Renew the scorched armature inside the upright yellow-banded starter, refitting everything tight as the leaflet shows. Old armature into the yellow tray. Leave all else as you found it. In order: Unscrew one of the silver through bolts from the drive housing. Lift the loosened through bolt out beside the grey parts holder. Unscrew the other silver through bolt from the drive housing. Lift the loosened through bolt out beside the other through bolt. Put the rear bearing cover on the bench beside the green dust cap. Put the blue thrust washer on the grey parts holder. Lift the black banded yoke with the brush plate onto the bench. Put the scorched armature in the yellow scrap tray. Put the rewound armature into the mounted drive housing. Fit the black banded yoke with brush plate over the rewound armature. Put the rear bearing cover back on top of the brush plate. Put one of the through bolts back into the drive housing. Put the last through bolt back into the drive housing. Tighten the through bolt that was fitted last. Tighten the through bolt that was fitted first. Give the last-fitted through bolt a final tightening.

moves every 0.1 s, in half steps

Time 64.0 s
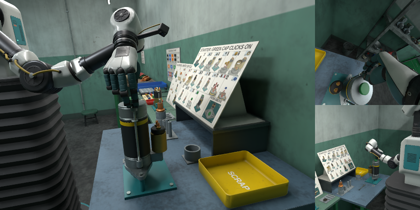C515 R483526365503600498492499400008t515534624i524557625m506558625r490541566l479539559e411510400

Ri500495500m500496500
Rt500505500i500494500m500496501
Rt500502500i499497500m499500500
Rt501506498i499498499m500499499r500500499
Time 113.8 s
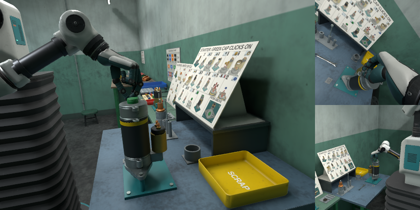C515 R478526388508600496595494529000t516539624i524554625m506552624r490541557l478541551e381511364

R500498500495402503500r500502500l500501499
R500498503495404503500t498508497i498494498m500499500
R500498503492402503500
R500498503492396503500i498492497r500501499
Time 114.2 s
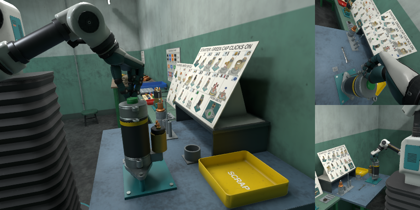C515 R478526387508600496554499584000t516540624i524556626m506553624r490543556l478542551e389502360

R500498503493398502500
R499498504495412503500i498491497
R497498503495434503500
R497498503497464503500
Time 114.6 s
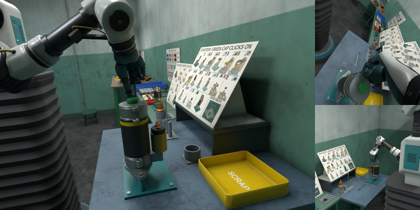C515 R479526388508600497494504600000t516539624i524555625m506553624r490543556l478542550e405501374

R496498502
hold
hold
R496496502t499506498i498495498
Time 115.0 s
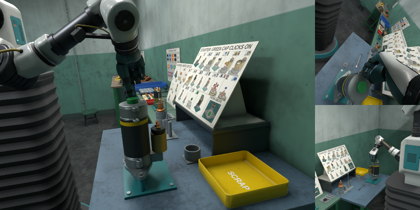C515 R479526388508600497489504599000t515539624i524554625m506553624r490543556l478542550e407500375

R496492502498506499500t500501500i500499500m500499500
R496492502501530498500t500498500i500502500m500502500
R497492500504556498500t500497500i500503500m500504500
R497496500505578497500t500494500i500507500m500508500r500499501l500500501
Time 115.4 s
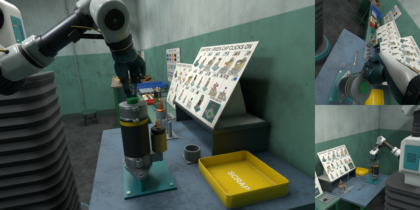C515 R479525388508600496510503599004t515537624i524557626m506555624r490543556l478542550e401501370

R497496500507592495500i500507499m500509500r500498504l500499503
R497496503510598495500i499506499m500505500l501497504
R498496506510598495500i499502500m500502501r500499506l500499504
R498496506507596495500i500500501l500499503
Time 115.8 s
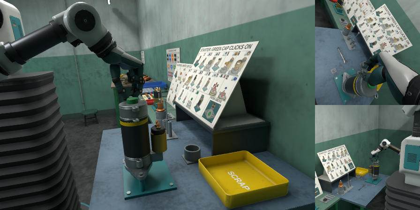C515 R478525387507600496577497564016t515532624i524564625m506562625r490541562l478540555e385503358

R499498504507594495500i500498501r500500504l500500502
R500498506508596494500l501500502
R502498504508600497500r500500502
R500498503508602497500l500500502
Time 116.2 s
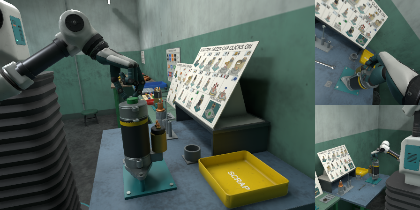C515 R478525388508600498600492499015t515532624i524562626m506562625r490541565l479539557e381515369

R500498503507602498500r500499501l500500502
R499498504507600498500r500499501
R499498504506602500500
R499498504506600500500
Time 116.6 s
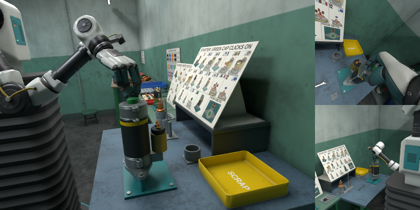C515 R478525388509600498573492432015t515532624i524562626m506562625r490540566l478539559e390526398

R499498504506600500500
R499498504506594500500
R499498504506582500500
R499500504503562500500
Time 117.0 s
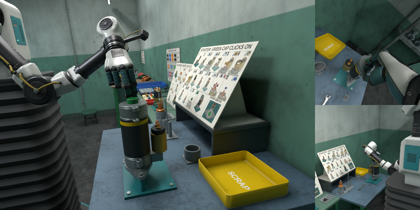C515 R479526388509600497518495402015t515532624i524562626m506562625r490540566l478539559e401521414

R497502503503540500500
R496502502500520500500
R496500502500506500500
hold
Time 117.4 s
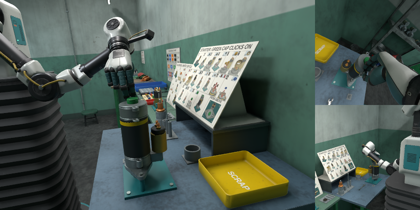C515 R479526388509600496505496400015t515532624i524562626m506562625r490540566l478539559e404519416

Rm501501500
Rt500502500i500495499m501498500
Rt500504500i500494499m500496500
hold
Rt500504500i500496500m500501500
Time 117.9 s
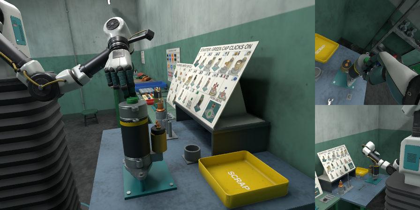C515 R479526388509600496505496400009t515534624i524557625m506559625r490540566l478539559e404519416

Rt500499500i500497500
Ri500496500
Ri500496500
Rt500503499i499500500m499500500
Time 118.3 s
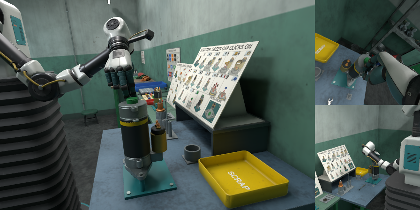C515 R479526388508600496505496400008t515533624i524553625m507561625r490540566l478539559e404519416

R499500502t501508498i499499499m500498499r500500498l500500499
Rt501512497i499497498m500496499r500500497l501500497
R497498503500498500500m500496499
R497498500499478502500r500500497l501501498
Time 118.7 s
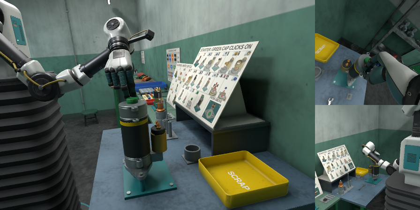C515 R479526388508600496506496400003t515537624i524554625m506557624r490540563l479539557e404519416

R497498500496450502500t501509497i498494498m500498499r500500497l500500498
R497498497495424503500t501509497l500500498
R497498497492406503500r500500497l500500498
R496498499490396502500i499496499l500501498
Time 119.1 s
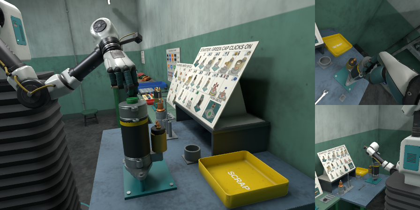C515 R479526388508600497544494410002t516537624i523552625m506556623r491540561l479540555e395524409

R496498499490392502500m500499500r500501497l500501498
R497496497492394503500
R497496497492396503500t499509497l500501498
R497498497492398503500i499495498r499501499
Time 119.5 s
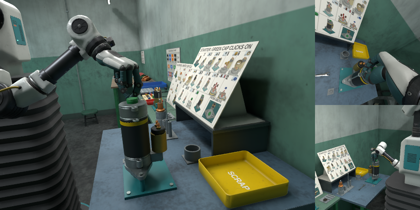C515 R478526388508600497597492475002t517537624i523553625m506556624r491541557l479541552e384523384

R498498499492398503500
R498498499492398503500
R500498497493402502500r500501499
R500498497495404503500
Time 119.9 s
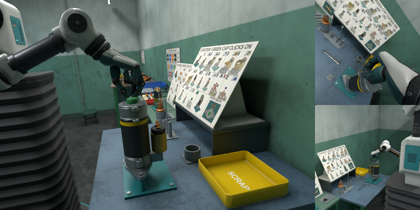C515 R478526388508600496589495546002t516539623i524554625m506557624r490542557l478542551e381507360

R501498498495404503500
R501498498493402502500t498507498i499493497r500501499
R501498498492398503500
R501498498492400503500
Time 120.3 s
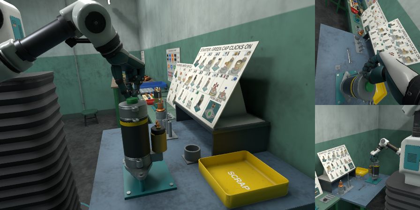C515 R478526388508600496546500589001t515539623i524554625m506558624r490542556l478542551e393502363

R502496501493410502500m500496498
R500496503496430502500t501508498i498495499m500497499
R500498503497462500500
hold
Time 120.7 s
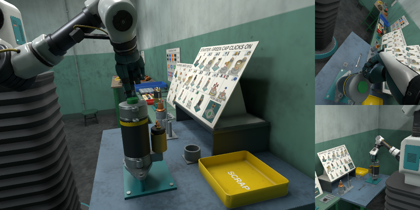C515 R479526387508600497490504599000t517541623i524554626m506558624r490543556l478542551e406500374

Rt499507497i498493497
hold
hold
R500494503500500500500t500505498i499496498m500498499
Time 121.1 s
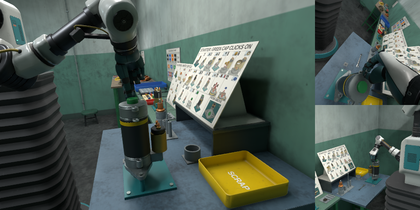C515 R478526387508600497489504599001t516540623i524554625m506558624r490543556l478542551e406501375

R500492503500506500500t500501500i500499500m500499500
R499492502501528498500t500499500i500502500m500502500
R499492502503554497500t500497500i500503500m500504500
R496494502507578495500t500495500i500507500m500506500r500500501l500500501
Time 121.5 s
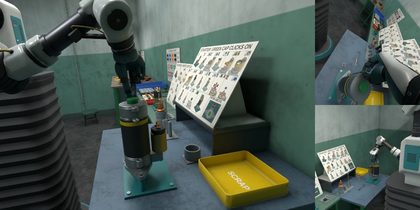C515 R479526387508600496509504599005t516538624i525556626m506559624r490543556l478542551e401502370

R497494503510592495500t500494501i500507500m500504501r500499504l500499504
R497496503510598495500i499506500m500501501r500497505l500499503
R497496503508596497500i499502500r500498506l501498505
R498498506508596497500r500500504l500500503
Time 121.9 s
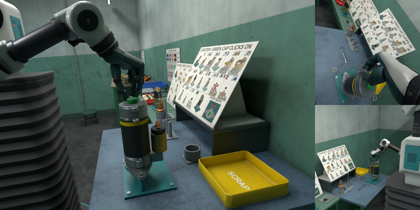C515 R478525387508600496564498577016t515533624i524564626m506563625r490540560l478541554e385502358

R499498507507596495500t500499500i500499500r500500504l500500503
R500498506507598495500i500499500l500500502
R500498503507598495500r500500502
R500498503507602495500
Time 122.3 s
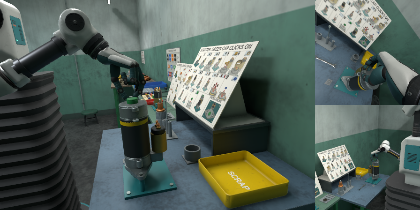C515 R478525388508600497599492509016t515531624i524563626m506563625r490540565l478540558e381515369

R500498503507602498500r500500501l500500501
R499498504507602498500
R499500504507602498500l501499501
R497500503507602498500
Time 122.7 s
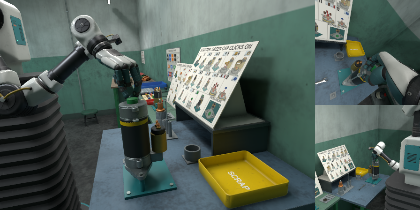C515 R479525388509600498579491439016t515531624i524563626m506563625r490540566l478540559e390526399

R497498503506600500500
R499498504506594500500
R499498504506582500500
R499500504504560501500
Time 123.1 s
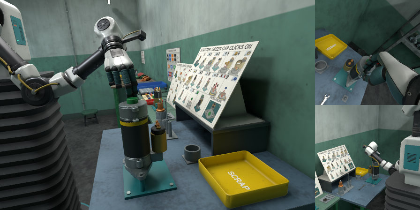C515 R479525388509600497523495403016t515531624i524563626m506563625r490540566l479539560e400521414

R497502503503538500500
R496502502502520501500
hold
hold
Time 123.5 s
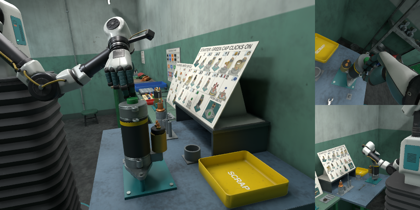C515 R479526388508600497505496400015t515531624i524562626m506561625r490540566l479539560e404519416

Rt500504500i500495500m500497501
Rt500505500i500494500m500496501
Rt500505500i500493500m500495500
Rt499500500i500493500m500500499
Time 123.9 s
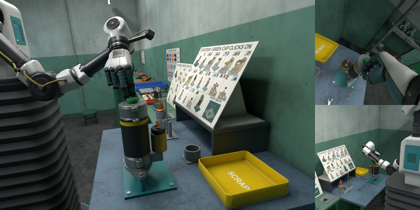C515 R479526388508600496505496400009t515534625i524557626m506558626r490540566l479539560e404519416

Ri500493500
Rt500506498i499498498m500497499
Rt501510497i499497498m500495499r500500498l500500498
Rt501514496i499497497m499493498r500500497
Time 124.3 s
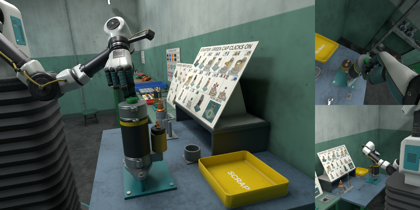C515 R479526388508600496505496400005t515535624i524553625m506557625r490540566l479539559e404519416

R499498502500498500500t501512496l501500497
R497498500497478500500i499496498m500498499r500500497
R497498500496450502500r500500497l501501497
R497498497495424503500r500500497
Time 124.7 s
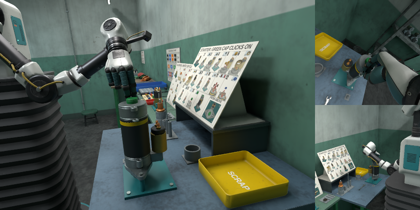C515 R479526388508600497522495403001t515538624i524552624m506554624r490540562l480539556e401521415

R497498497493406502500
R497498497492396501500r500500497l500500498
R497496497490392502500
R498496499490394502500
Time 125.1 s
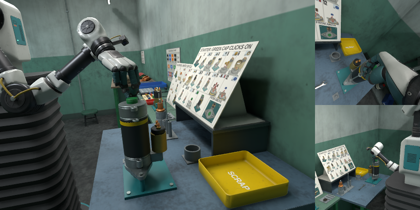C515 R478526388508600497581492441001t516537624i524553624m506554624r491540558l479540553e389526398

R498498499492396503500m500499500r499501498l500501498
R498496499492396503500
R498498499492396503500
R498498499492398503500t498510497i498495498r500502499l500501499
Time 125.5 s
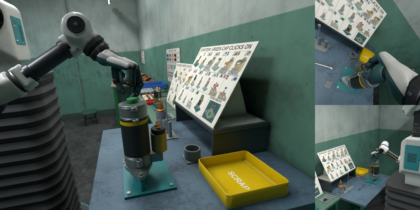C515 R478526388508600496599493512001t516538623i524554625m506554624r490541557l479541551e381515369

R498498499493402502500
R500498500493402502500t498508497i499495498
R501498498493402502500
R501496498493400505500t499507498i498493498m500497499r500501500
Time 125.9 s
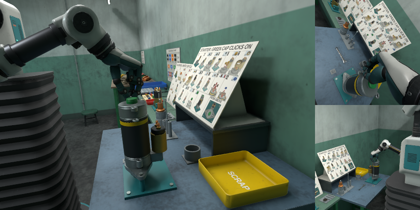C515 R478526388508600496568498573000t516539623i524555625m506555624r490542556l478542551e385503359

R501498498492398503500
R502498501493398502500
R500498500493412502500i499494498
R499498502495432503500
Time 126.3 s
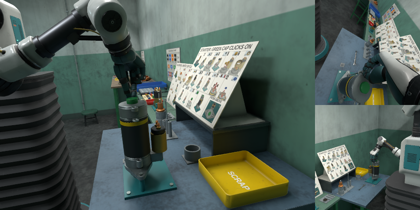C515 R478526388509600497506503600000t516540623i524555625m506555625r490543556l478542551e402501370

R499498502496462502500i498493497
Rt499507498i498491497m500496498
hold
R497498500500500500500
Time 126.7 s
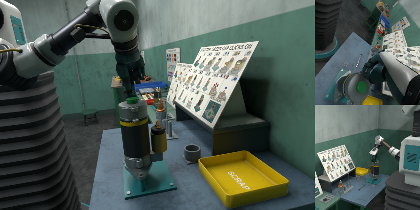C515 R479526388508600497489504599000t515539624i524553625m506555625r490543556l478542551e406500375

Rt500509497m500495498
hold
Rt500506498i498495498m500497499
R499494502t500501500i500499500m500499500
R499492502501510498500t500498500i500502500m500502500
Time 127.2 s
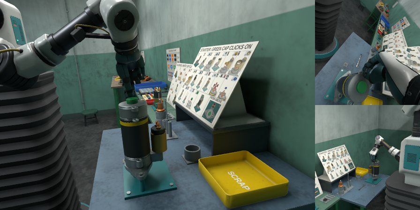C515 R479526388508600497489504599001t515538624i524554625m507555625r490543556l478542551e407500375

R497492500503534497500t500496500i500503500m500504500
R496494502503560497500t500494500i500508500m500506500r500500501l500500501
R496494502505582497500t500495500i499508499m500506500r500497503l500499503
R497496503508594497500i499507499r500497504l501497504
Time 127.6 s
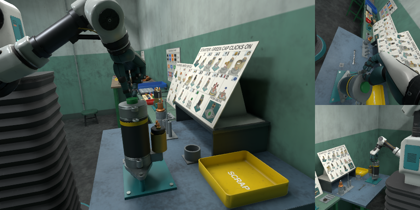C515 R479525387508600496520503598011t515533624i525560626m507560625r490543557l478542551e396502366

R497496503510596495500i499502500m500501500r500498506l500499504
R498496506510594495500r500500505l500499502
R498498506508594494500i500498500r500500504l500500502
R499498504507596495500i500499500
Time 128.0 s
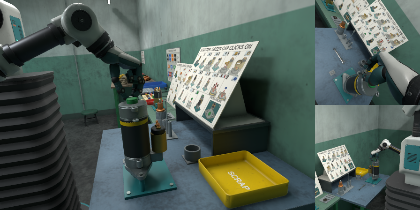C515 R478525387508600497578496562016t515532624i523563625m507562625r490540563l478539555e382504358

R500498506508598497500r500500502l500500502
R502498504508602497500
R500498503508602497500l500500502
R499498504507602498500
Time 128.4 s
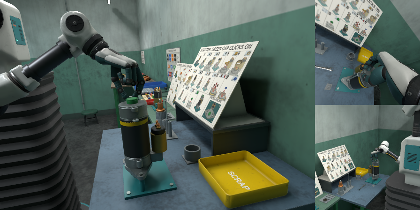C515 R478525388509600498599491486016t515532624i523563625m507562625r490540566l478539558e383520378

R499498504507602498500
R499500504506600500500l501500501
R499500504506602500500
R499498504506600500500
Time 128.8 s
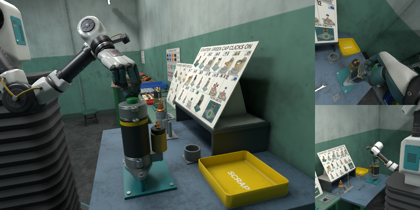C515 R479525388509600497564492423016t515532624i523563625m507562625r490540566l479539559e393525405

R499498504506592500500
R499498504506580500500
R499502504504556501500
R497504503503534500500
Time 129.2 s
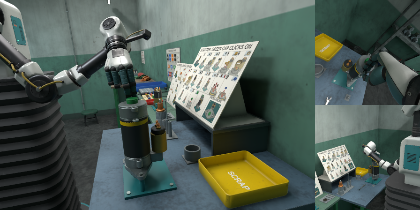C515 R479526388508600496512495401016t515532624i523563625m507562625r490540566l479539559e403520415

hold
R496498502502504501500
R497498503
R499498502500500500500m499502501
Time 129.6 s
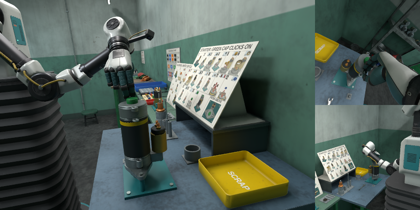C515 R479526388508600497505496400015t515532624i523563625m507561625r490540566l479539559e404519416

Rt500504500i500496500m500496501
R497498503
R497498503t500504500i500495500m500501500
Rt500499500i500495500
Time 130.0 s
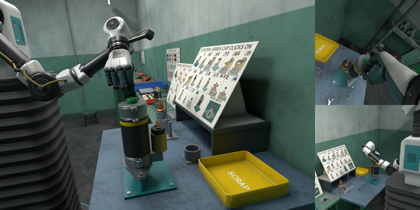C515 R479526388508600497506496400009t515534624i524559625m507559625r490540566l479539559e404519416

Ri500495500
Ri500495500
Rt501500500i500495500
Rt501505499i499498499m500498500
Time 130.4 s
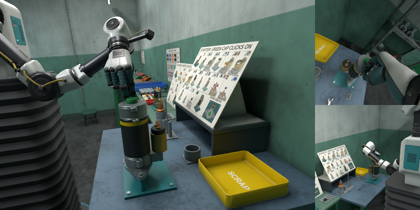C515 R479526388508600496505496400009t515533624i524553626m506561625r490540566l479539559e404519416

Rt501510498i499497498m500496499r500500497l500500498
Rt501512496i499496497m500495498
R499498502500496500500t501511497r500500497l501500497
R497498500497474500500i499496499m500498499r500500497
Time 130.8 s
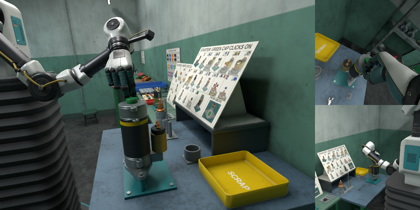C515 R479526389508600497509496400001t515538623i524552624m506557623r490540563l479539557e404519416

R496496499496446502500l501500498
R496496499493420502500r500500497l500500498
R497498497492402503500l500500498
R497496497490394502500i499496498r500500497l500500498
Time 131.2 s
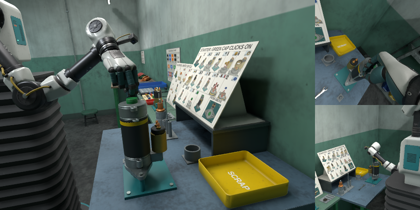C515 R479526389508600497564493423002t516538624i523552625m506556623r491540559l479539554e395525409

R497496497490392502500
R497496497490396502500t499509497m500499500r499501498l500501498
R497496497492398503500
R497498497492396503500
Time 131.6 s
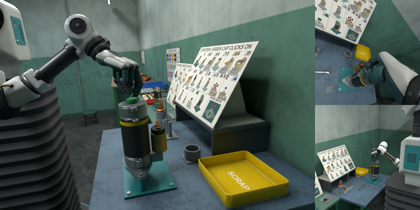C515 R478526388508600496599492487002t517538624i524553625m506556624r490541557l479540552e384522382

R498498499492398503500t498509497r500501499l500501499
R498498499492400503500
R500498497495402503500
R501496498495402503500t499507497i498494498r500502499
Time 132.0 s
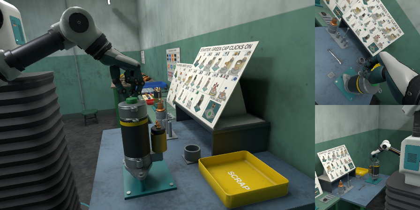C515 R478526388507600496583496556001t516539623i524554625m506557624r490541556l478541551e381506360

R501498498493404502500
R501498498493402502500
R501498498492398503500
R503496500492402503500
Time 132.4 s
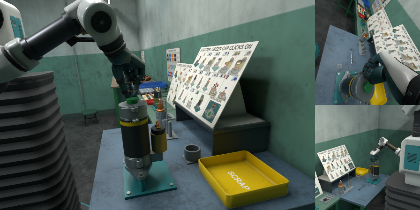C515 R478526388508600496525501597001t515539623i523554625m506557624r490543556l478541551e394502364

R502496501493414502500t499506498i499493497m500497499
R500496503496438502500
R499496502497468500500
hold
